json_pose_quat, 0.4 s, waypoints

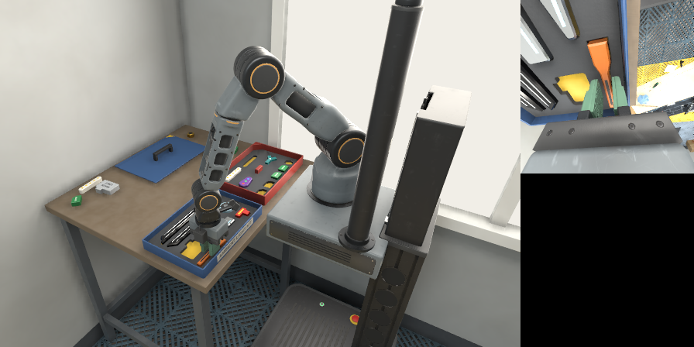R 317 274 861, 0 0 -100, -100 1 0, 18. Base. Camera -167 857 1606, 41 -73 -55, -87 -49 1
{"arm": {"position": [0.317, 0.274, 0.861], "rotation": [0.002, -0.704, 0.710, -0.001], "gripper": 0.018}, "base": [0.000, 0.000, 0.000]}

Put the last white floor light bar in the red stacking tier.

{"arm": {"position": [0.361, 0.264, 0.892], "rotation": [0.002, -0.707, 0.707, -0.001], "gripper": 0.030}}
